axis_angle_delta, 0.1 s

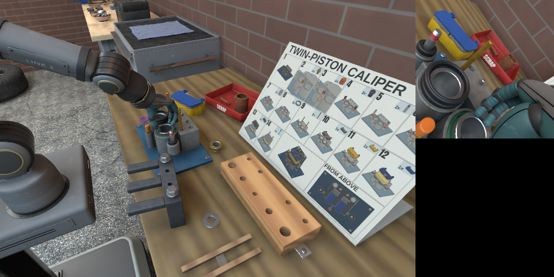R 419 -31 94, 1 0 -100, 94 34 1, 30, tips 13 16 104, 20 61 105, 5 58 103. Base. Camera 306 -563 457, 32 72 -62, 90 -43 -3

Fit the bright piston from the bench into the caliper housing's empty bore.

position: -0.1 0.0 0.4; rotation: -0.05 0.91 0.40 0.5; gripper: 3.5; thumb: 0.0 -0.4 0.1; index: 0.0 0.7 0.1; middle: 0.0 1.1 0.2
base: 0.0 0.0 0.0
